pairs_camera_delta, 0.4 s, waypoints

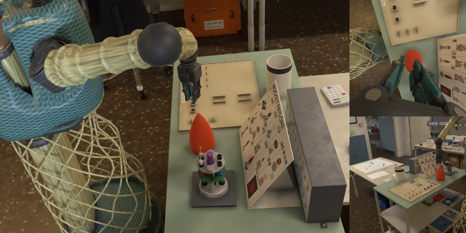R 72 -87 1730, 13 74 66, 86 25 -45, 21. Base. Camera 1349, -13 -73 -67

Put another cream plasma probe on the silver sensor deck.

position x=+3 y=-76 z=+129 rotation rx=-0.1 ry=-3.2 rz=-3.2 | base forward=+0 left=+0 turn_left=+0.0
